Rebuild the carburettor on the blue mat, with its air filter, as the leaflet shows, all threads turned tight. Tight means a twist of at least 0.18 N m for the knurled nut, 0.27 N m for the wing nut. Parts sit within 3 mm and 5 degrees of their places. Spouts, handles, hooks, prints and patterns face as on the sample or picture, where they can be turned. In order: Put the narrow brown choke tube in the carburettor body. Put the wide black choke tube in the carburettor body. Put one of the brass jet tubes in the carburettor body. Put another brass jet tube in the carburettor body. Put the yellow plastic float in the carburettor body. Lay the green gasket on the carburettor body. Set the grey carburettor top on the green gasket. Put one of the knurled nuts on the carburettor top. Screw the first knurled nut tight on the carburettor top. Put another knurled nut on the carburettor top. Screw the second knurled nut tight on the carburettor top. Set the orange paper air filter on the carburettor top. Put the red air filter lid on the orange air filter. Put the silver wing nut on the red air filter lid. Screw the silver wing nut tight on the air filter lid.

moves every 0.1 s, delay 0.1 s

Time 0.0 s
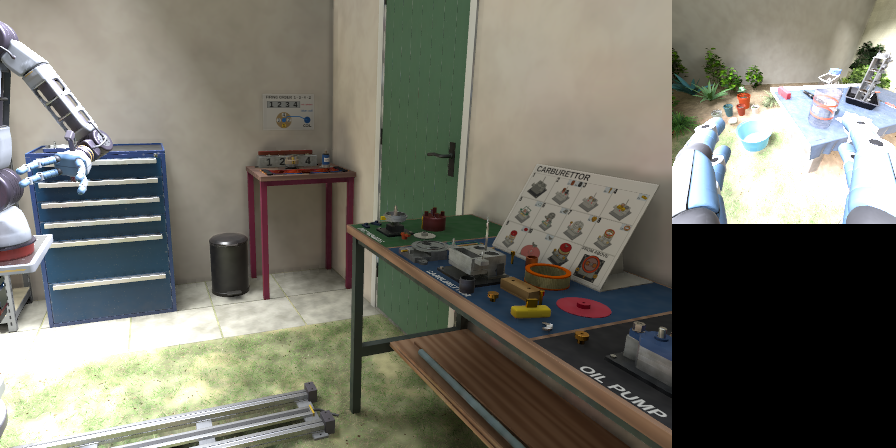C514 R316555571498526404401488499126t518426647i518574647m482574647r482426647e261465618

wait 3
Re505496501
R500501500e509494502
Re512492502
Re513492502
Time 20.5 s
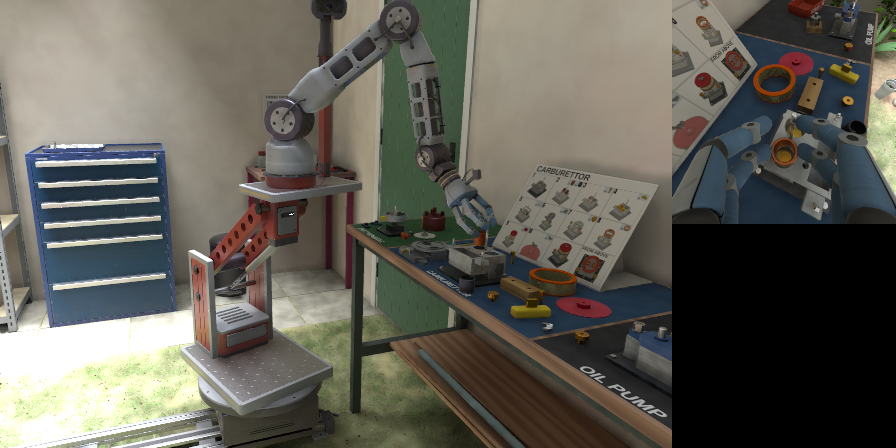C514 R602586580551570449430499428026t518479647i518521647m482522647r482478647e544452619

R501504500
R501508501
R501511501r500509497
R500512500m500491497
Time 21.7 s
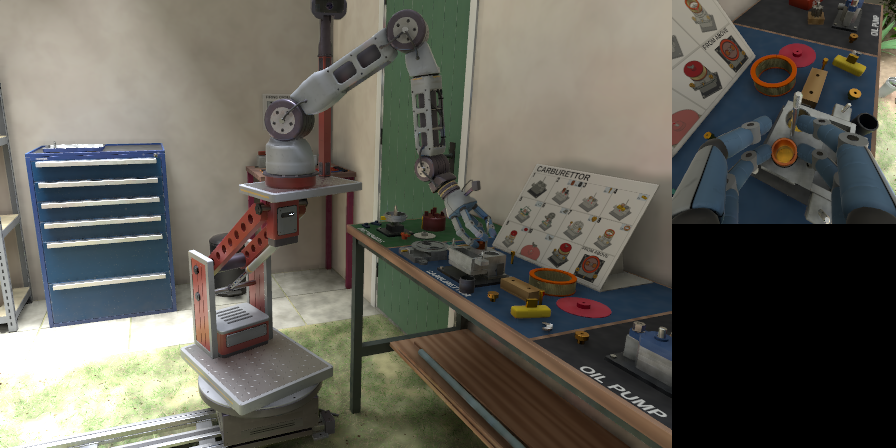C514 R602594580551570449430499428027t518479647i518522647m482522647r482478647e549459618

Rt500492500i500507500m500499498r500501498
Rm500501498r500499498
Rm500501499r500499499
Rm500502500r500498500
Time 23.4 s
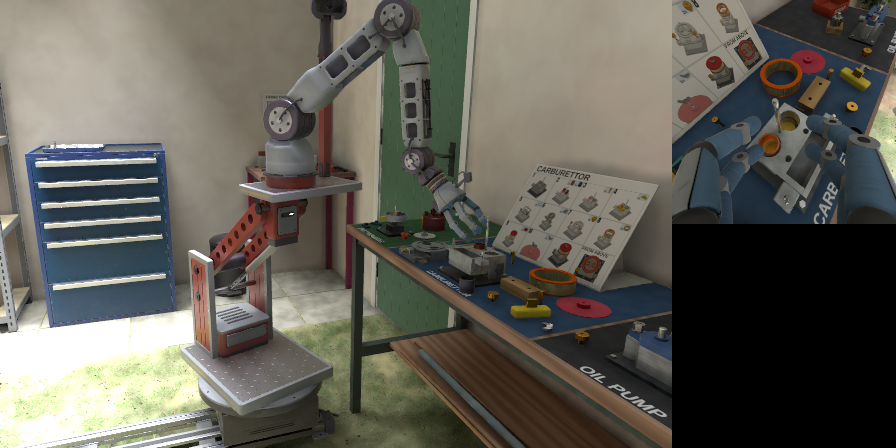C514 R594587576563570466454499411050t518467647i518533647m482533647r482467647e538451605

R486499480500476499500
R489501477500476499500
R492503475501477500500
R494505473501478501500
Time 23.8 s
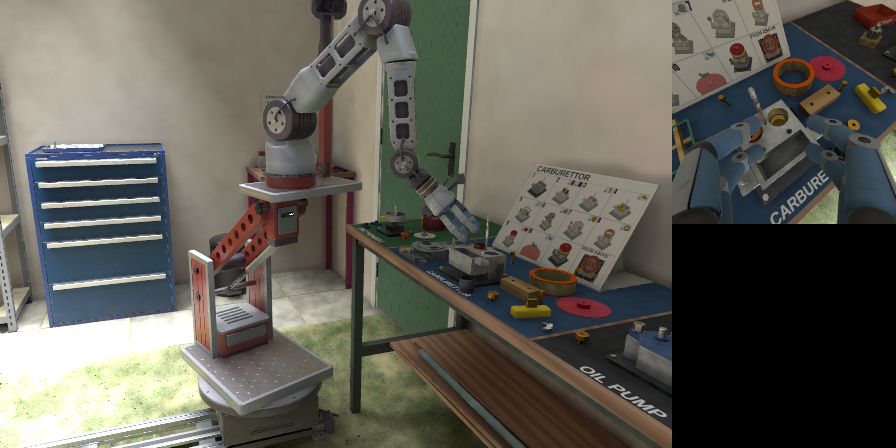C514 R589587567571570489486499401050t518467647i518533647m482533647r482467647e528452588

R496507473500478500500
R496509474500477500500
R496511474500477500500
R496514474500475500500
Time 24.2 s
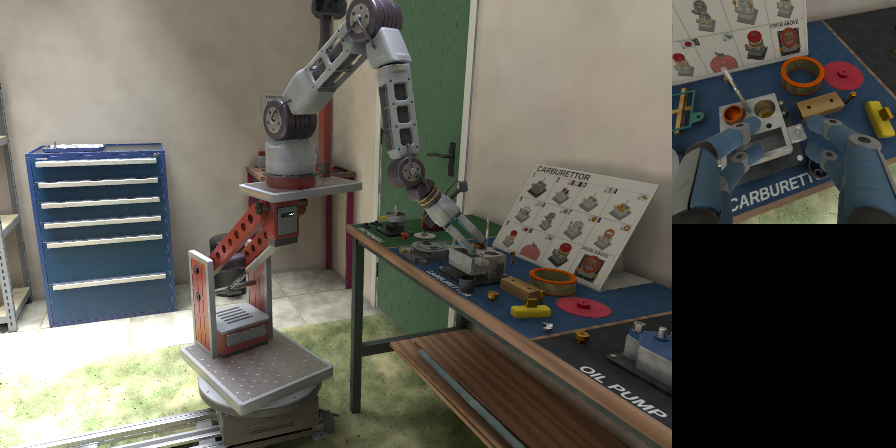C514 R588591556571570511517498402050t518467647i518533647m482533647r482467647e522459574

R496517474500474500500
R495517477500477501500
R496516482500481501500
R498510490500488500500
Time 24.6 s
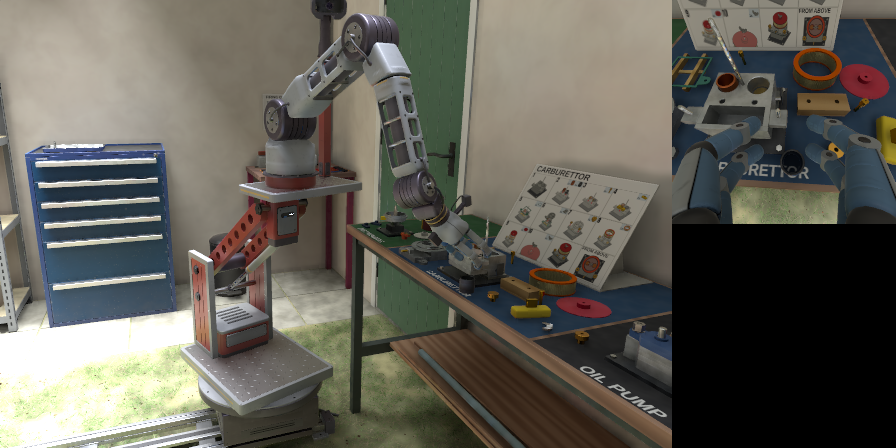C514 R586597546563571533548498412050t518467647i518533647m482533647r482467647e520471564

R499504497
hold
hold
R499509499
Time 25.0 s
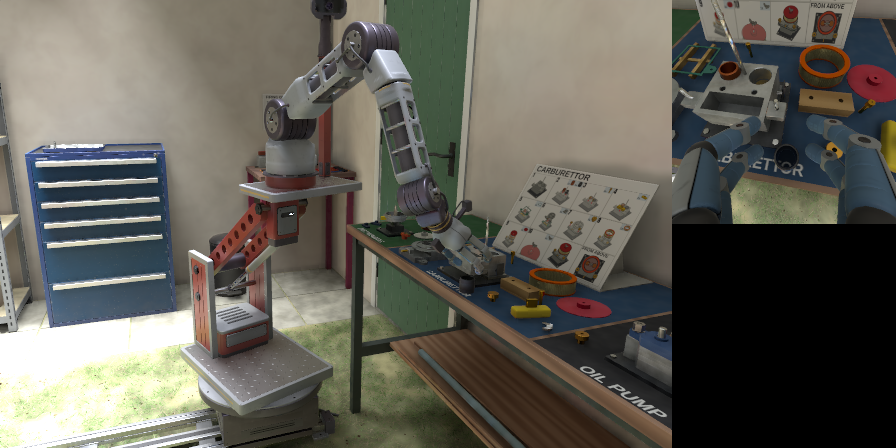C514 R585598546561570536552498414050t518467647i518533647m482533647r482467647e520473562

R498517497
R499519497
R500515499
R500509500
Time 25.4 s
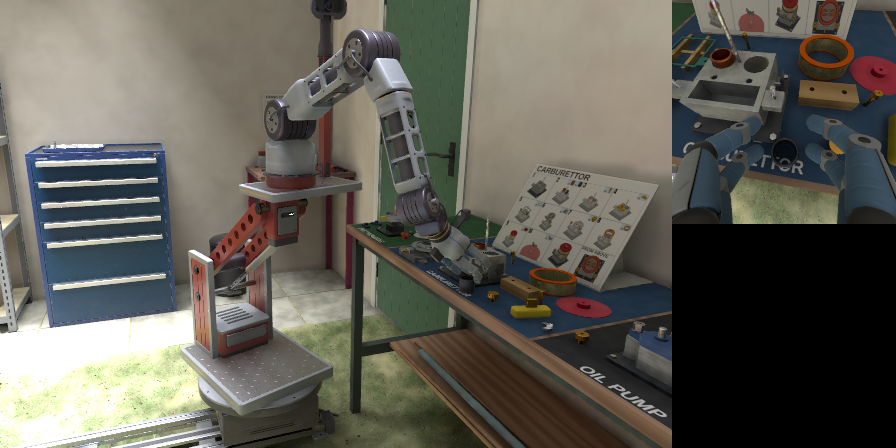C514 R585605545561570536552498414050t518467647i518533647m482533647r482467647e521479560

hold
hold
Rt500502500i500498500m500498500r500502500
Rt500505500i500494500m500495500r500505500
Rt500505500m500491500r500508500
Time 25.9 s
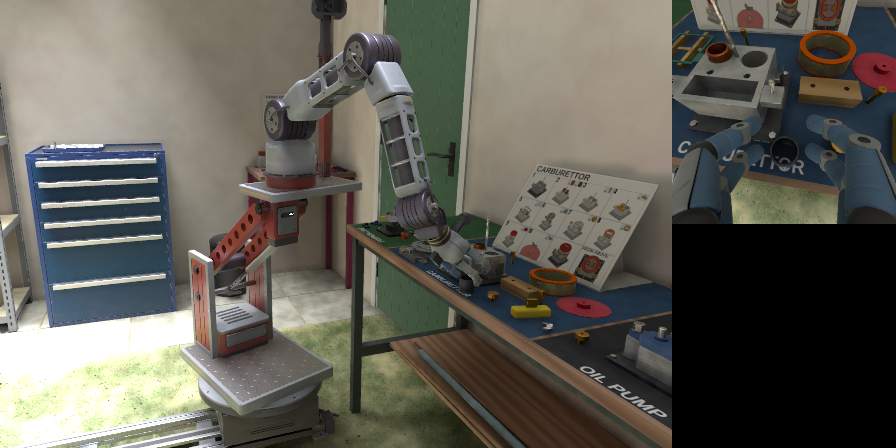C514 R585606545561570536552498414046t518469647i518531647m482531647r482469647e521480560

Rt500506500i500494500m500495500r500505500
Rt500506500i500494500m500495500r500505500
Rt500503499i500496499m500497499r500503499
Rt500507498i500489497m500488497r500511497
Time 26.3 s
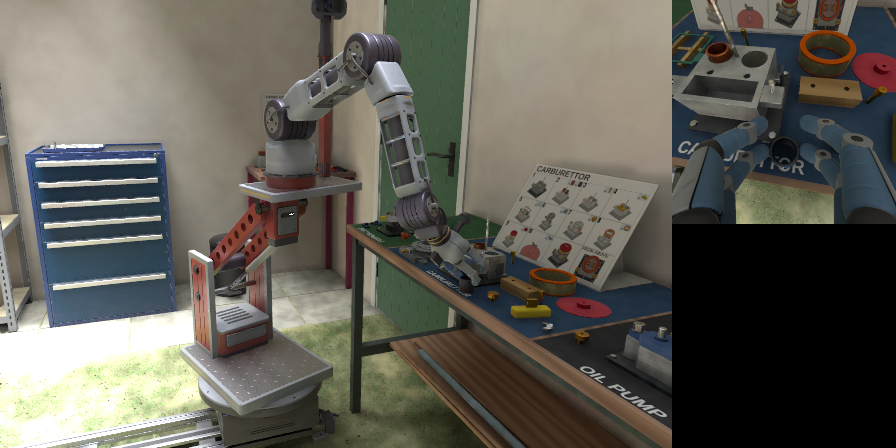C514 R585606545561570536552498414032t518476647i518524647m482525647r482475647e521480560

Rt500512496i500482494m500480494r500520494
Rt500515495i500478492m500475491r500525491
Rt500495502i500507503m500499501r500502501
R500499500i500514505
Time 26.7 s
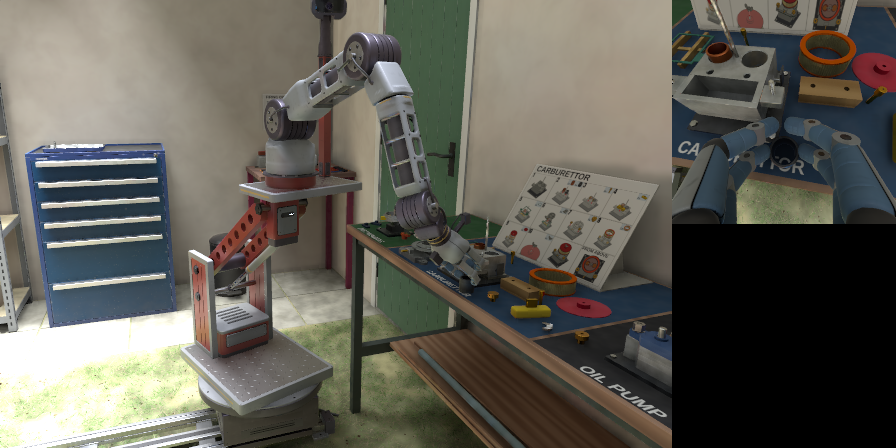C514 R585606545561570536552498414005t518487643i518508642m482524647r482476646e521480560

R500494500m500498500
R500489500r500503499
R500487500m500496499r500504499
R500489500m500496499
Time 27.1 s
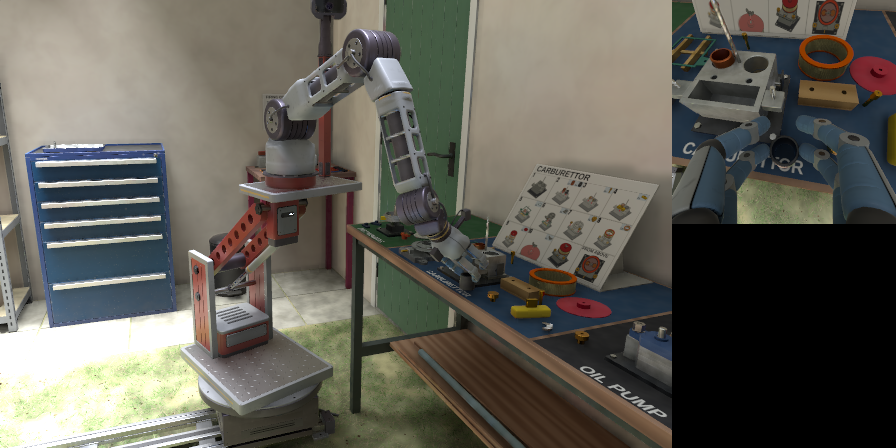C514 R585602545561570535552498414028t518477647i518522646m482525647r482475647e520477561

R500493500m500495499r500505499
R500497500
hold
Rm500494498r500506498
R499498500
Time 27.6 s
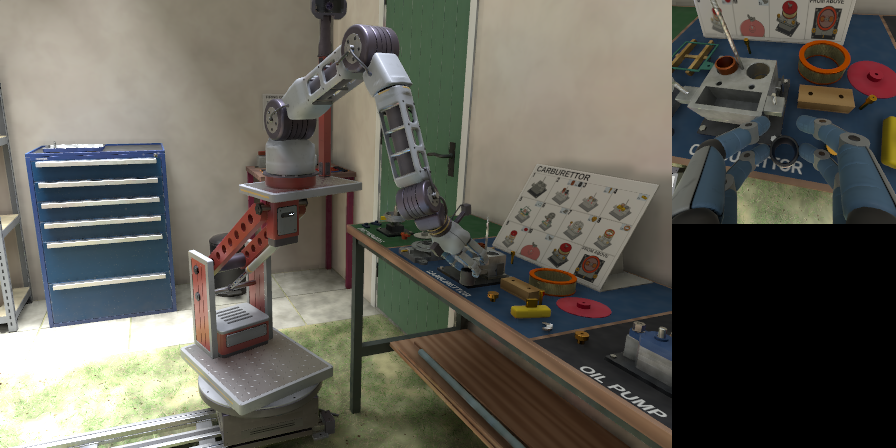C514 R585601545561570536552498414029t518477647i518522646m482525647r482475647e520475561

R496485499m500493498
R493471499500501500500r500507498
R498464503500506500500m500493498
R507465509500512500500
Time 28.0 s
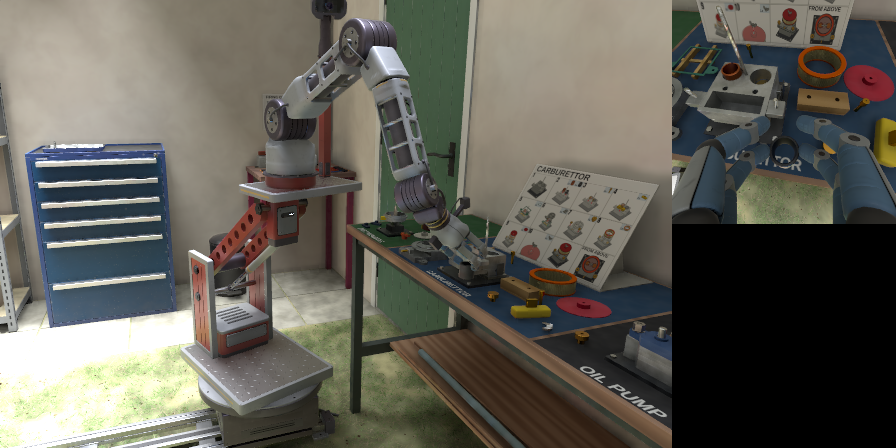C514 R583593544562570534550498414029t518477647i518522646m482524647r482476647e517466565

R514470513500518500500m500492498r500508498
R517475514500523500500
R521478516500525500500
R525478518500526500500m500491498r500509498
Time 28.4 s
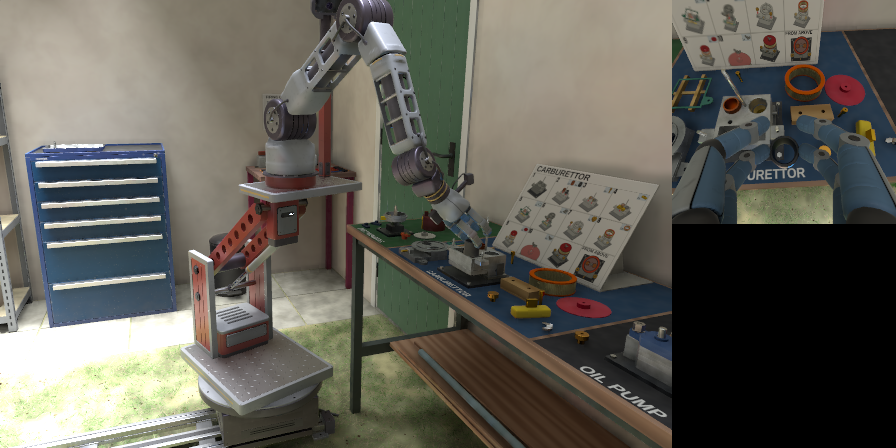C514 R589581549569570516524498403029t518477647i518522646m482524647r482476647e518453577

R527480519500525500500
R527482519500525500500
R524485517500523500500r500510497
R520489516500521500500m500490497
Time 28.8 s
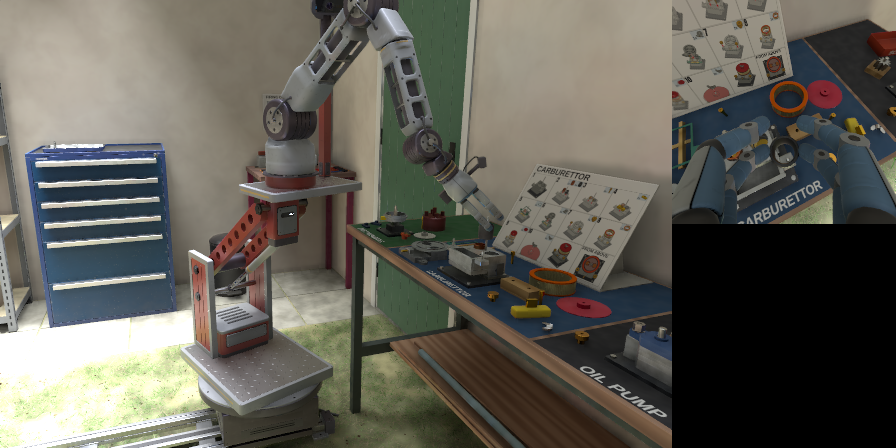C514 R600572557571570491488499401029t518477647i518522646m482524647r482476647e523445593

R516494513500520500500
R513498512500519500500r500510497
R512502511500518500500m500489497r500511497
R510509512500515500500
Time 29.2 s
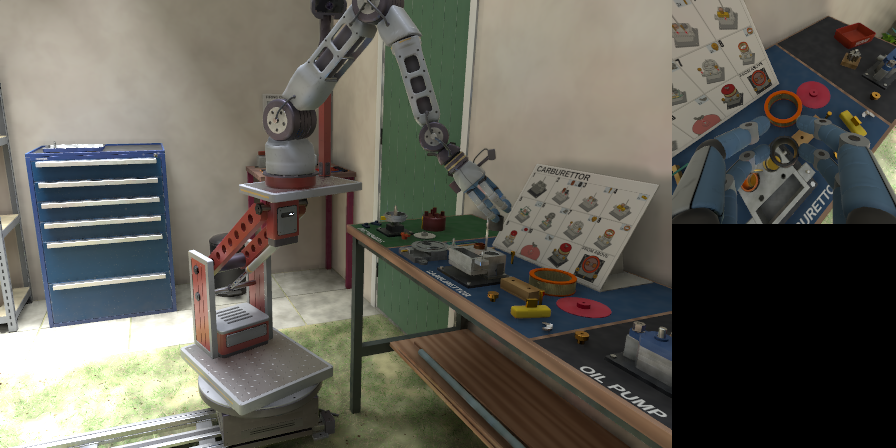C514 R607570563566570472462499408029t518477647i518522646m482524647r482476647e529443604

R505524513500510500500
R499537512
R495536508m500488497r500512497
R494525504
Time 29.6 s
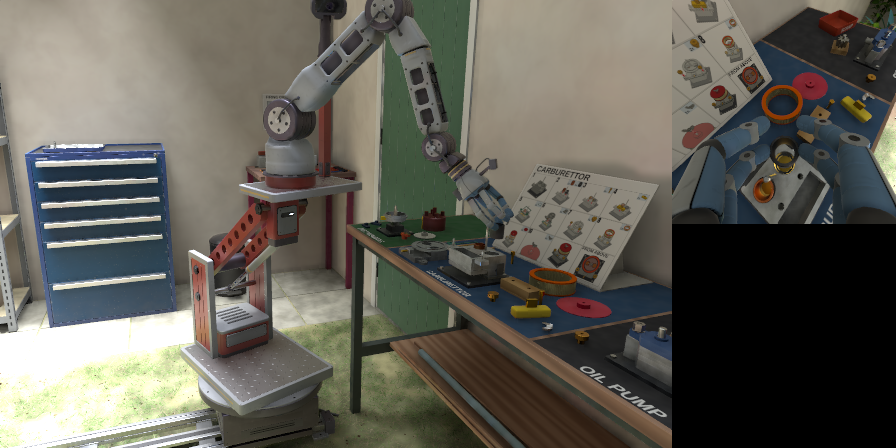C514 R608582568562570465451499413029t518477647i518522646m482524647r482476647e538451605

R496512501
hold
R500500500m500487497r500513497
hold
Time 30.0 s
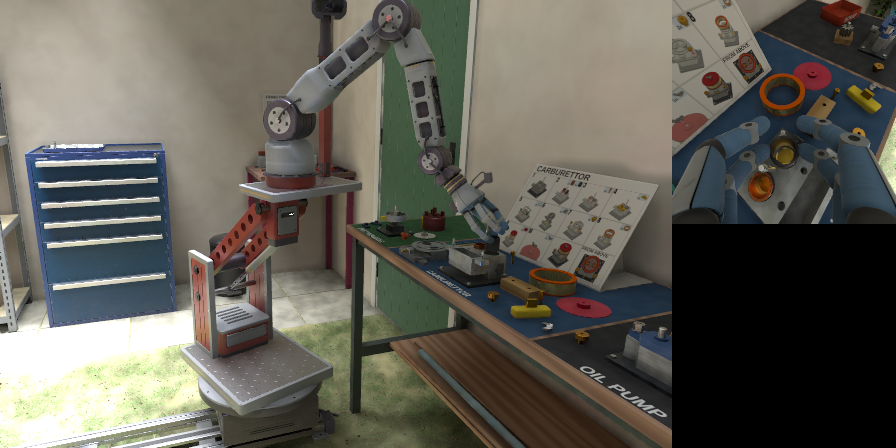C514 R607586568562570465451499413029t518477647i518522646m482524647r482476647e540453604

R500501500m500487496r500513496
R500504500
R500508500m500486496r500514496
R500511500
R500512500
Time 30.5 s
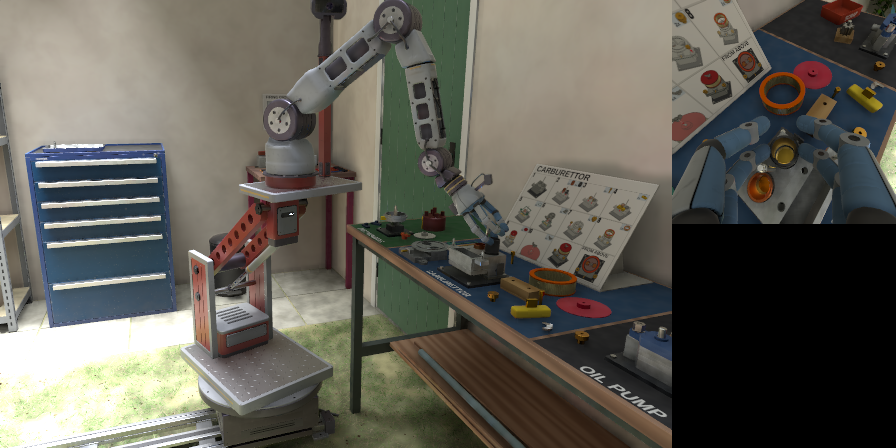C514 R607588568562570465451499413029t518477647i518522646m482524647r482476647e541456603

R500513500m500486495r500514495
R500512500
R500509500r500515495
Rm500485495
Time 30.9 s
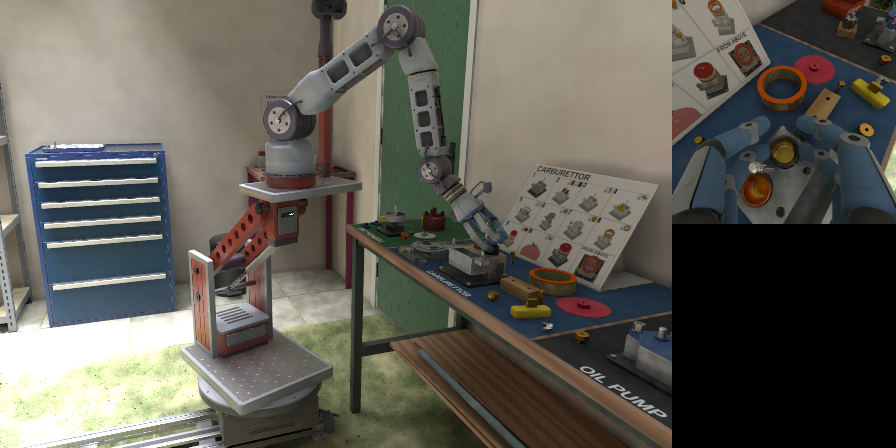C514 R607594568562570465451499413029t518477647i518522646m482524647r482476647e544460602

hold
hold
Rt500496500i500504500m500489496r500511496
Rt500493500i500508500m500493496r500507496
Rt500493500i500508500m500495497r500505497
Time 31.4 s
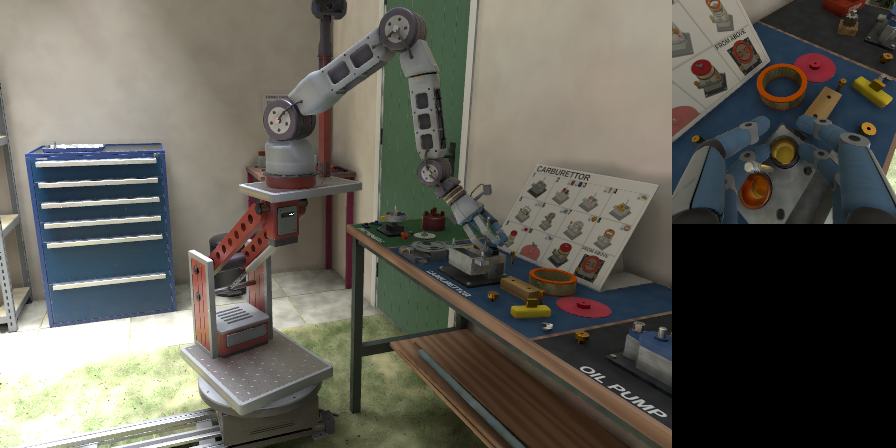C514 R607594568562570465451499413033t518475647i518524646m482524646r482476647e544460602

Rm500497497r500504497
Rm500498498r500502498
Rm500498499r500501499
R500496500m500499500r500500499
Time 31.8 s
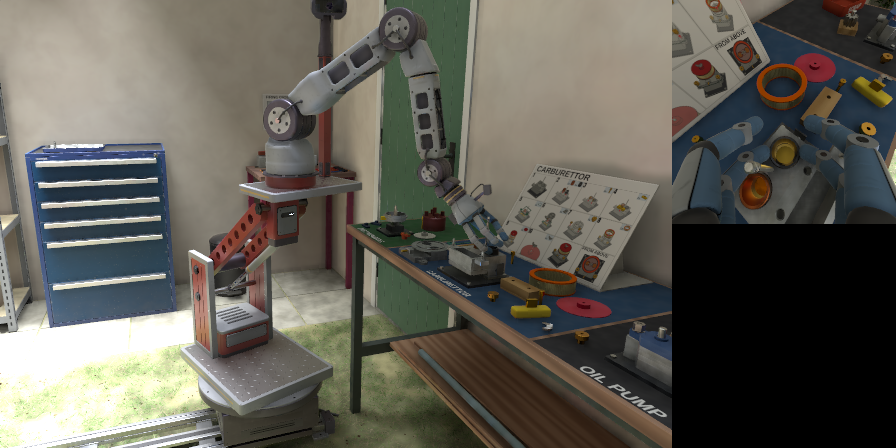C514 R607594568562570465451499413045t518469647i518531646m482525644r482475645e544460602

R500488500m500500501r500499500
R500486500m500501501r500498501
Rm500502501r500498501
Rm500504501r500496502
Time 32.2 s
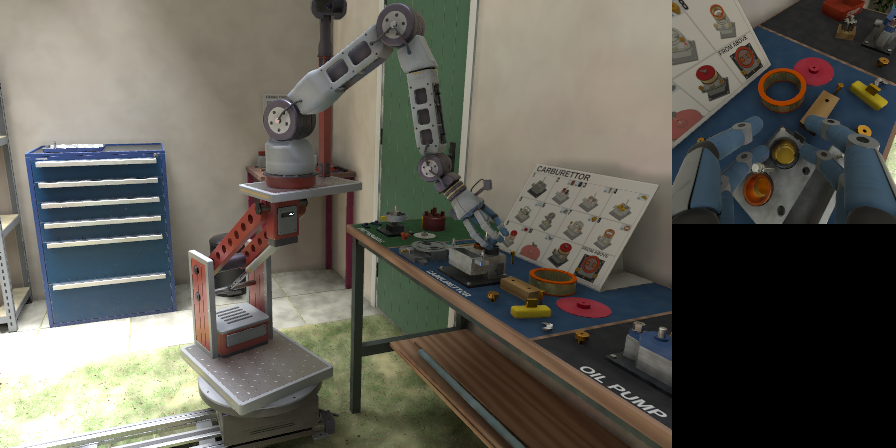C514 R607590568562570465451499413045t518469647i518531646m482526645r482473645e542457603

Rm500504501r500496501
Rm500503501r500497501
R506495498t500504500i500497500m500497500r500503500
R518488495t500505500i500493500m500495500r500506500
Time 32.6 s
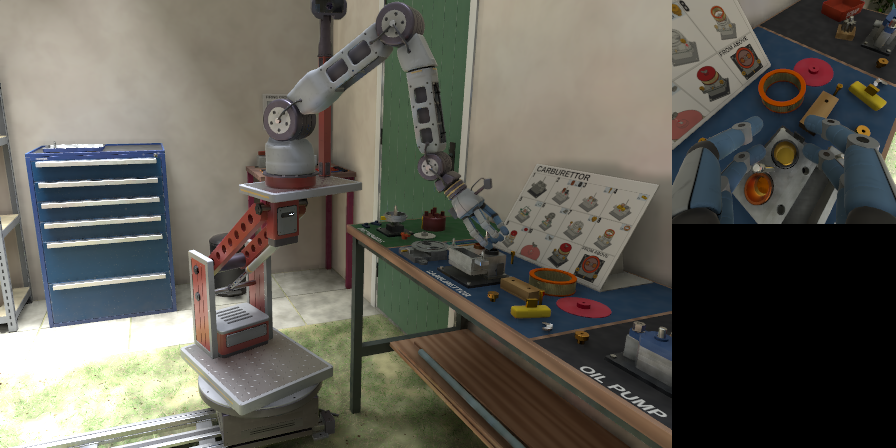C514 R608589568562570465451499413044t518470647i518530646m482529647r482470646e542456603

R531482496499499500500t500505500i500494500m500495500r500505500
R540479501499496500500t500505500i500495500m500495500r500504500
R540484514500490500500t500505500i500495500m500495500r500504500
R532495529500483500500t500501500i500499500m500499500r500501500
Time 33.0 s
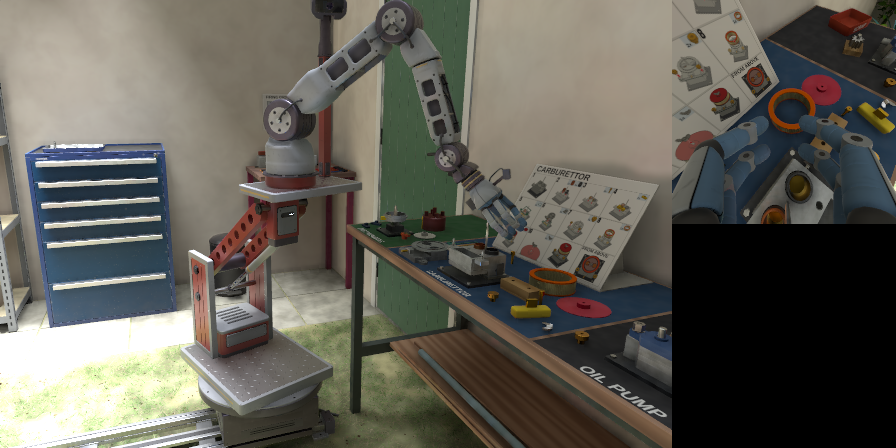C514 R622582569564570469457499410030t518477647i518523646m482523646r482476646e542455607

R523508539500479500500t500505498i500492498m500493498r500508498
R516518544500480500500t500502500i500499500m500499500r500501500
R511526543501485500500t500502500i500498500m500497500r500502500
R509530541t500507498i500490497m500489497r500510497
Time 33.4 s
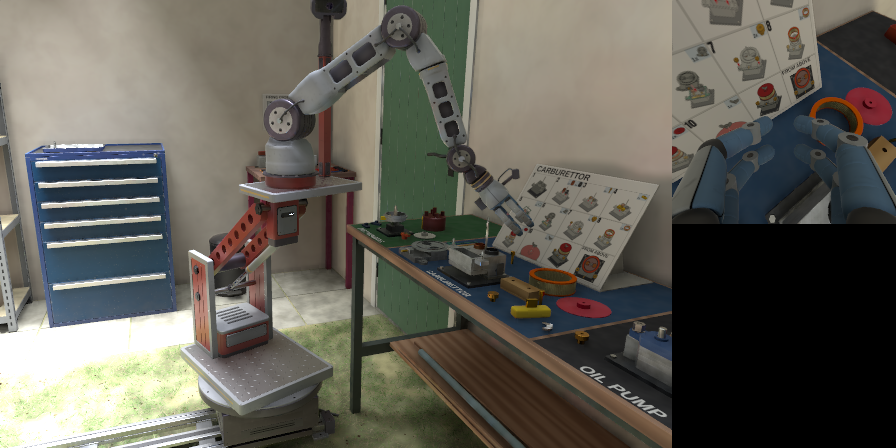C514 R630588587570570486482498402023t518480646i518520646m482520646r482480646e547460610

R507528532t500499501i500501501m500501501r500500501
R505522523t500497501i500503501
R503513512m500506502
hold
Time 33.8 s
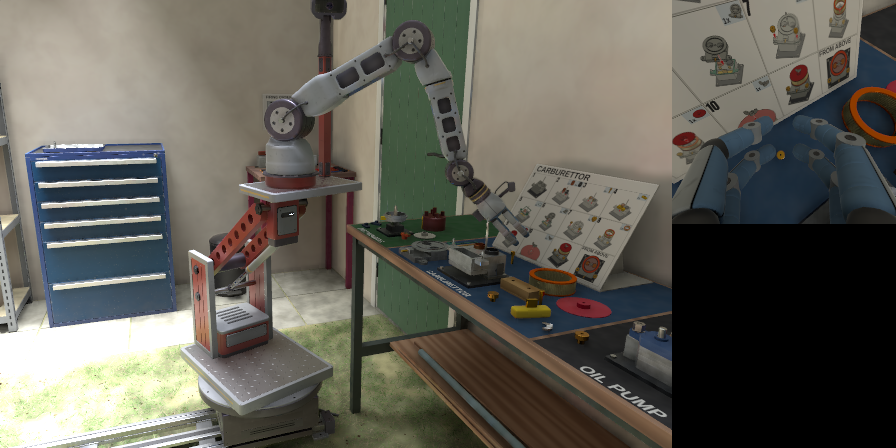C514 R632597597570570488484499401024t518480647i518519646m482519647r482481647e554467615

R500501501
Rr500499500
hold
R500504500
R500513500
R500518500
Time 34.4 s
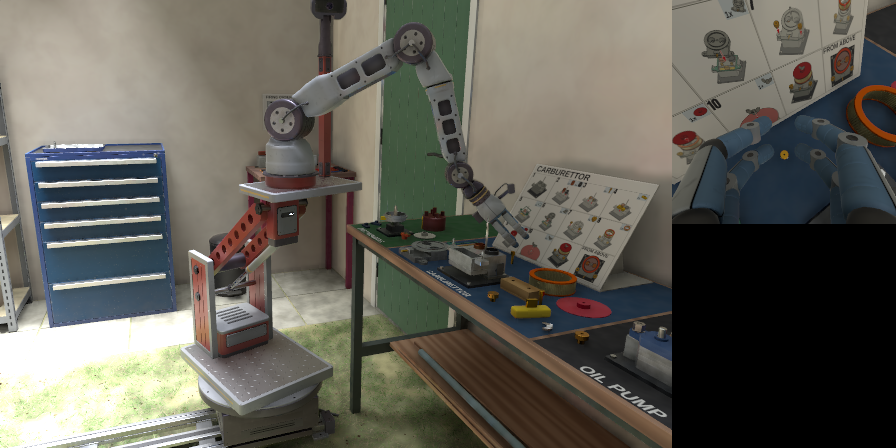C514 R632599598570570488484499401025t518479647i518520646m482520647r482480647e555469615

R500517500
R499512500
R500506500
hold
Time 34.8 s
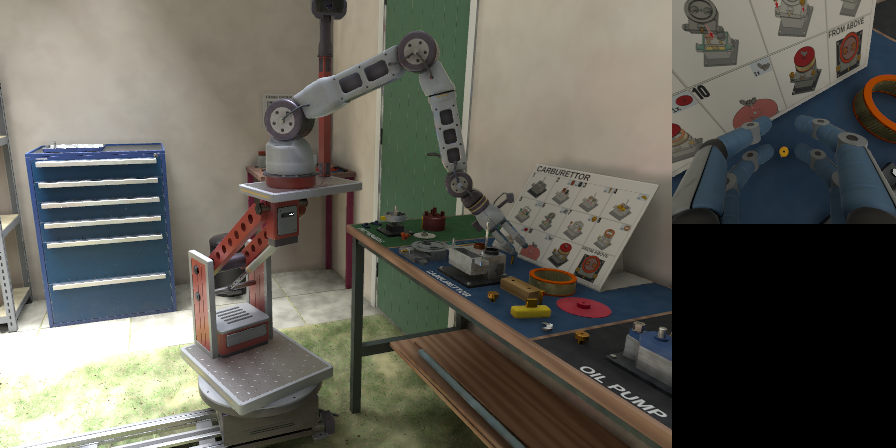C514 R632605598570570488484499401025t518479647i518520646m482520647r482479647e557473615

hold
Rt500504500i500497500m500496500r500504500
Rt500507500i500494500m500495500r500505500
Rt500505500i500496500m500494500r500505500
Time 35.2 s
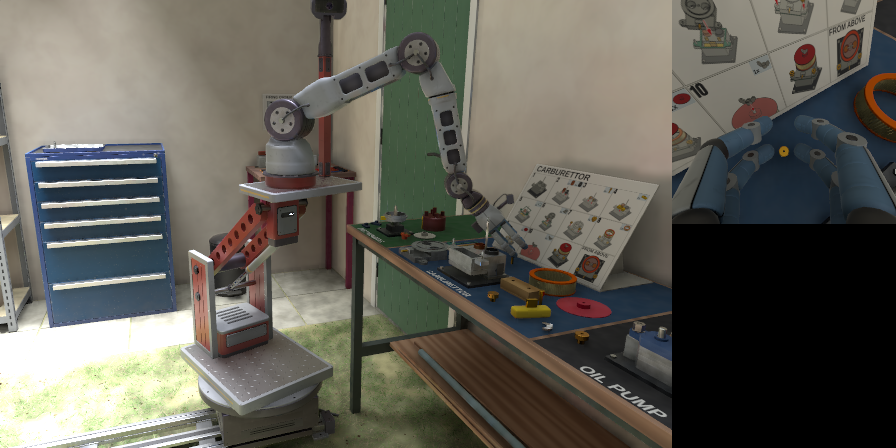C514 R632605598570570488484499401019t518483647i518518646m482517647r482482647e557473615

Rt500505500i500495500m500494500r500505500
Rt500505500i500495500m500495500r500505500
Rr500505500
Rt500502499i500496499m500495498r500505498
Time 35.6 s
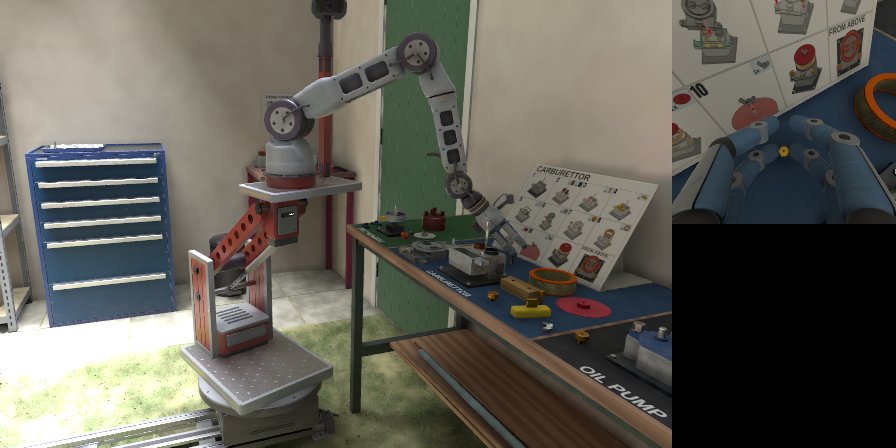C514 R632605598570570488484499401007t518489647i518512646m482513647r482487647e557473615

Rt500501500i500499500m500498499r500503499
R500497500t500499500m500497499r500503499
R500491500
R500487500r500504499
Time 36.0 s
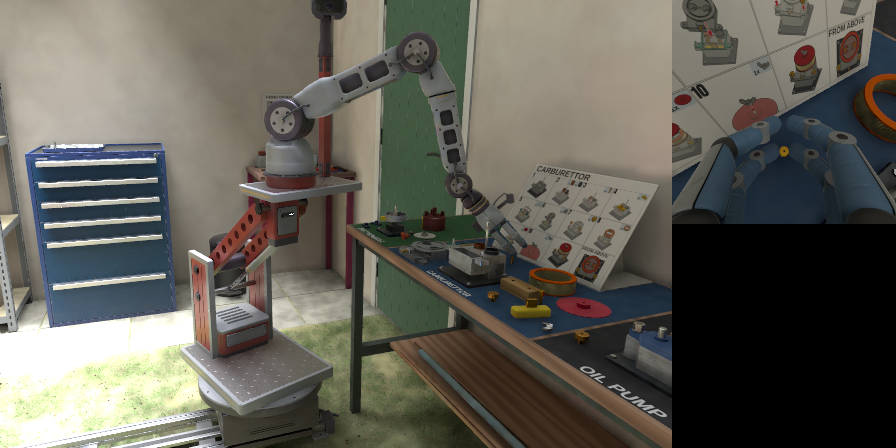C514 R632604598570570488484499401006t518489646i518511646m482513647r482487647e556472615

R500487500m500496499r500505499
R500491500t500501500
R500496500m500495499r500505499
hold
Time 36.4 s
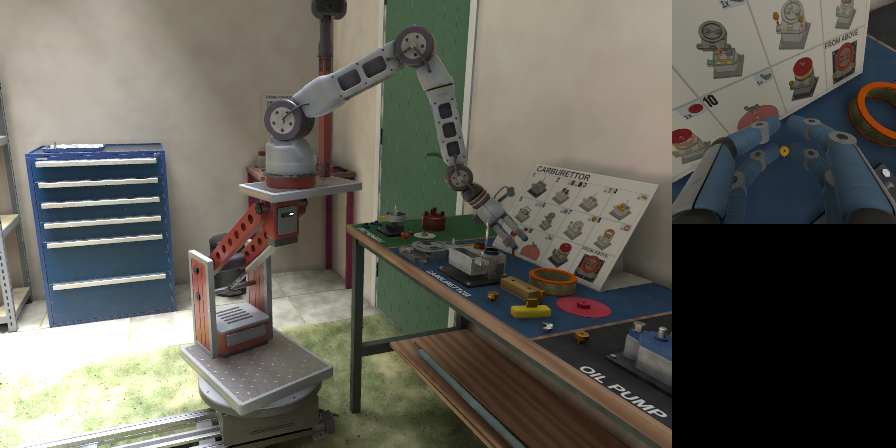C514 R632600598570570488484499401005t518490646i518511646m482513648r482488648e555469615

Rm500494498r500506498
hold
R492496499
R478490497m500494497
R466483496500501499500m500493497r500507497
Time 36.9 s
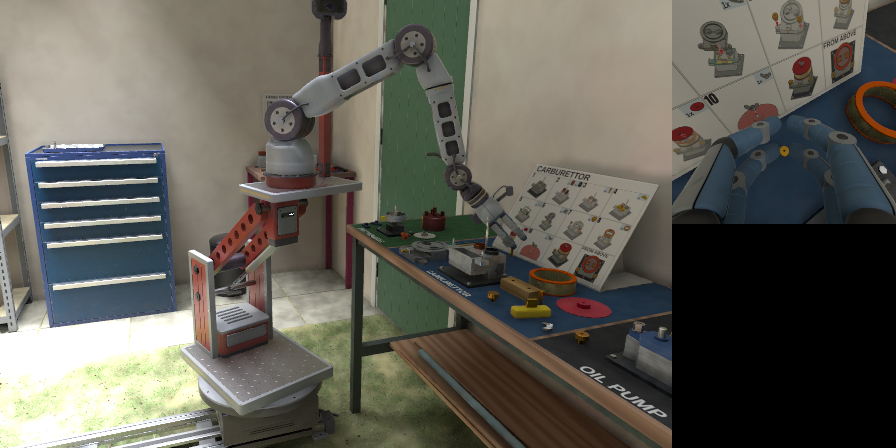C514 R628598597570570488484499401005t518490646i518511646m482512647r482488648e553466614

R459480496500502500500
R455479496500502500500
R454479496500502500500m500493497r500508497
R456481492500503500500m500492497
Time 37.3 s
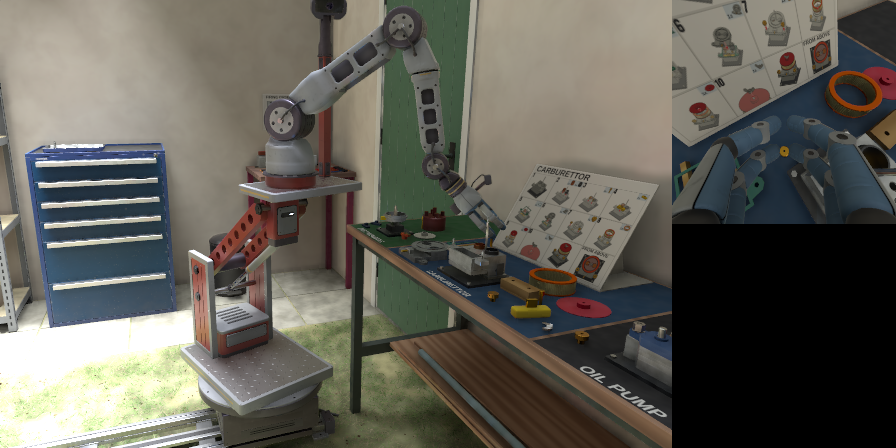C514 R610589595570570486481499402005t518490646i518511646m482512647r482488647e544455612

R458483486500503501500
R464488476500503501500r500508496
R475495467500502500500m500491497r500509496
R487502466500502500500
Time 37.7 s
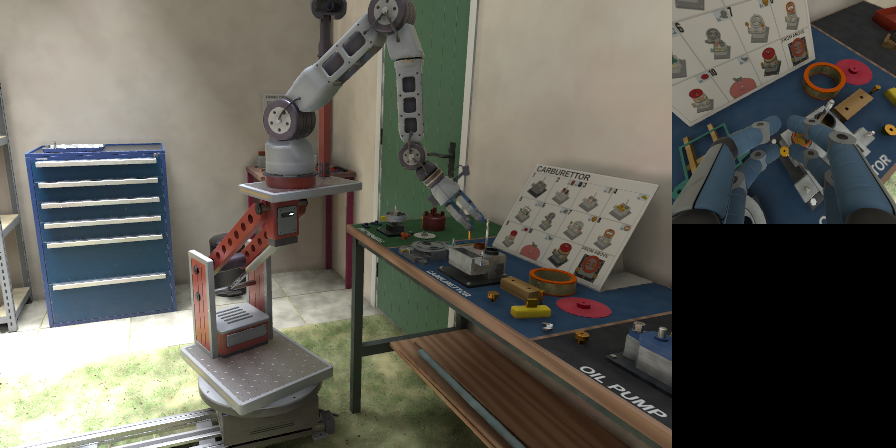C514 R595584586570570483477499403005t518490646i518511646m482512647r482488647e535448605

R495505472
R499503484
R500501492m500490496r500509496
Rr500510496
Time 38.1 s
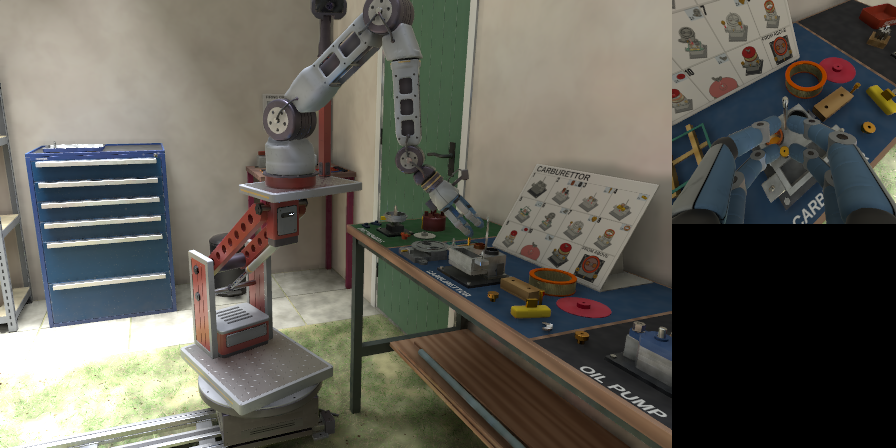C514 R594585577569570482476499403005t518490646i518511646m482512647r482488647e534450599

hold
hold
R501505501m500489496
R501510501
R500513501r500511496
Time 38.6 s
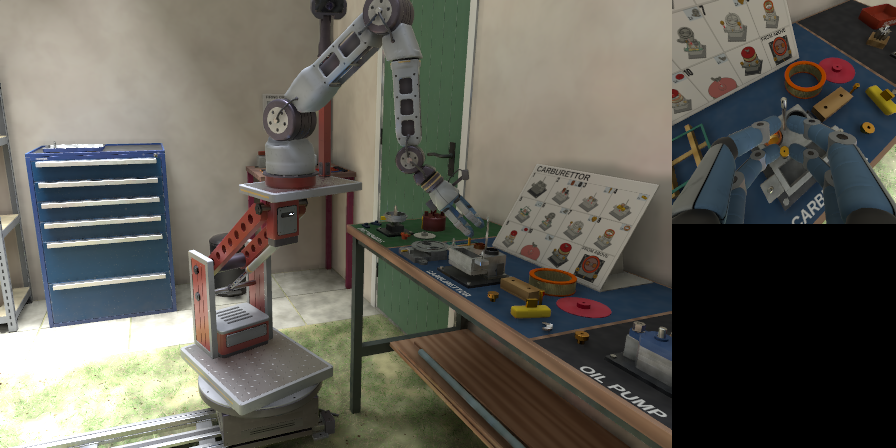C514 R594587578569570482476499403005t518490646i518511646m482512647r482488647e535451599

R500512500
R500514500m500488495
R500514500
R500509500r500512496
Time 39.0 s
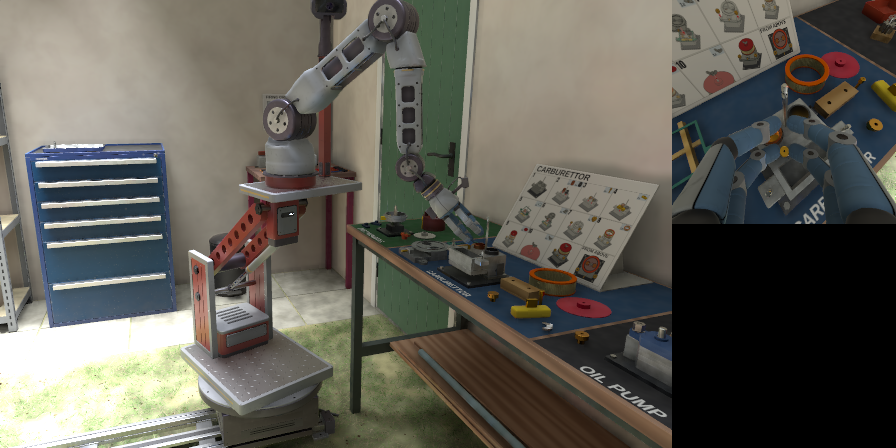C514 R594592578569570482476499403005t518490646i518511646m482512647r482488647e538456597

hold
Rm500488495r500512495
Rm500487495
Rt500498500i500501500m500489495r500510495
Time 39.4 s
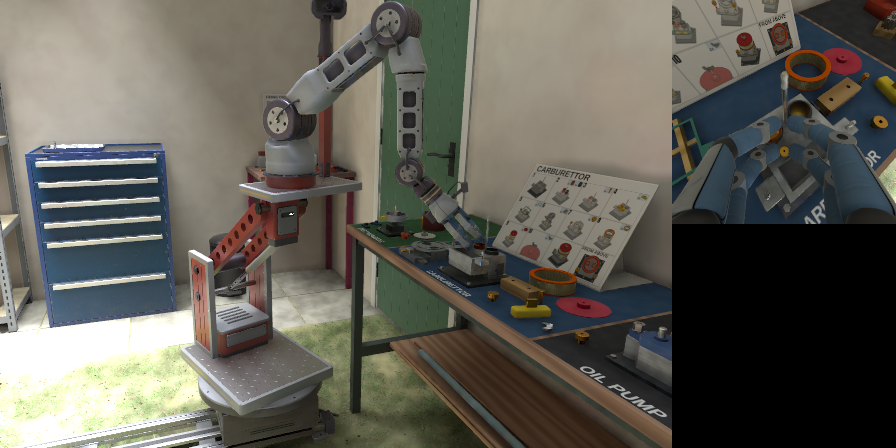C514 R594594578569570482476499403005t518490646i518511646m482512647r482488647e539457596

Rt500494500i500505500m500493495r500506495
Rt500493500i500507500m500496496r500503496
Rm500498496r500502496
Rm500499497r500502497
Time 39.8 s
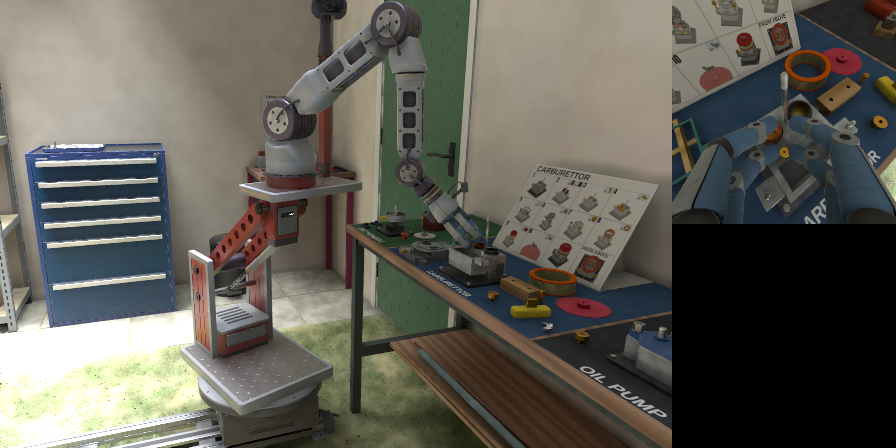C514 R594594578569570482476499403016t518484646i518516646m482512645r482487645e539457596

Rt500499500m500499499r500501499
R500499500m500500499r500499500
R500493500m500501501r500499501
R500486500m500501501r500498501
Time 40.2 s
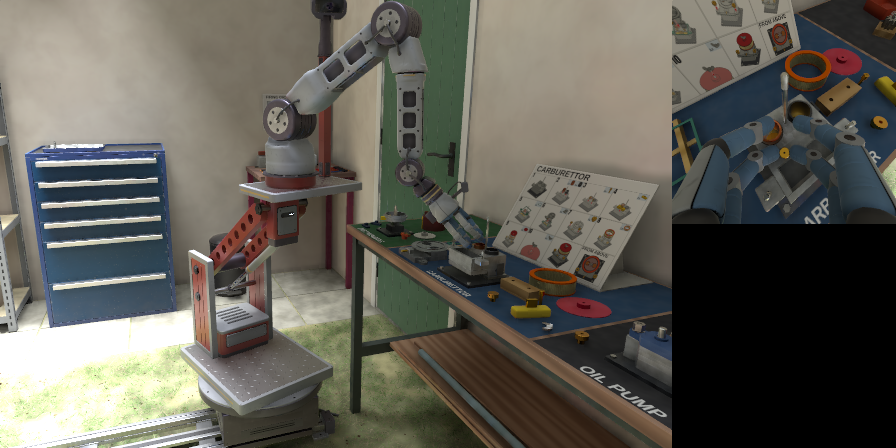C514 R595594578569570482476499403020t518482646i518518646m482513644r482486644e538456597

R500488500m500503502r500497502
Rm500503502r500497502
Rr500497501
Rm500502501r500498501
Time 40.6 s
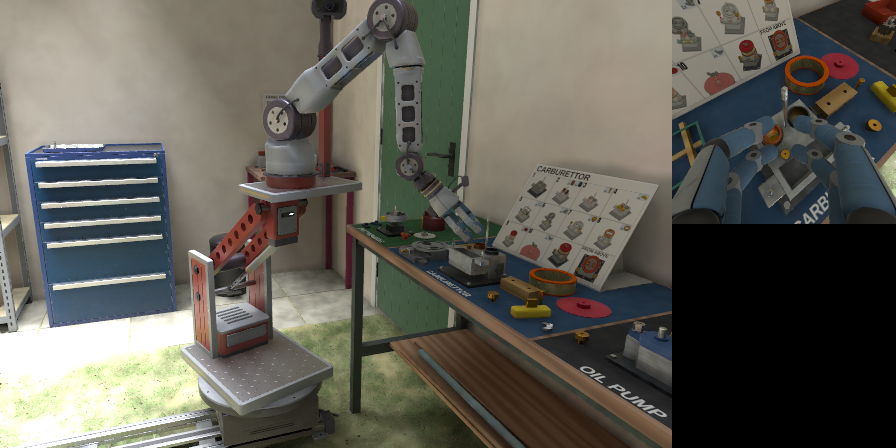C514 R595590578569570482476499403020t518482646i518518646m482517646r482483646e536454598

R498499498500501500500t500498500i500502500m500503500r500497500
R490495489500502500500t500497500m500504500r500497500
R484490477500504499500t500498500i500502500m500503500
R491490463500506499500
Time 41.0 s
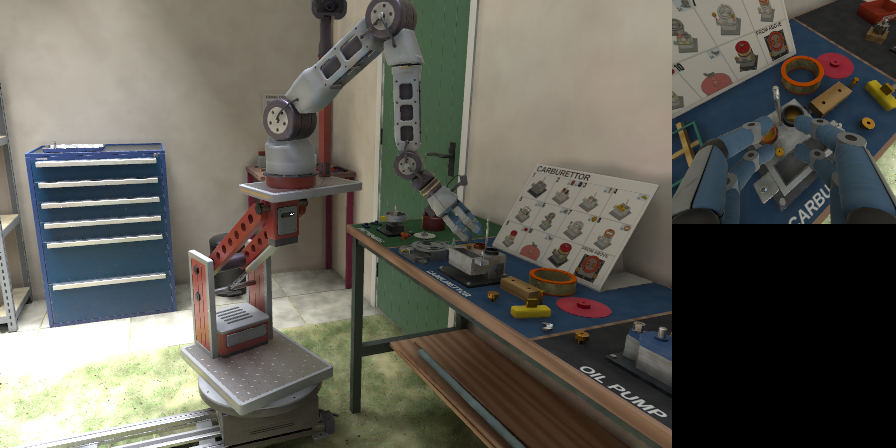C514 R591588573569570480473499404024t518480647i518520647m482520646r482480646e533452595

R506493454499506499500
R520498451499507500500
R529503454500506500500
R535506457500506499500
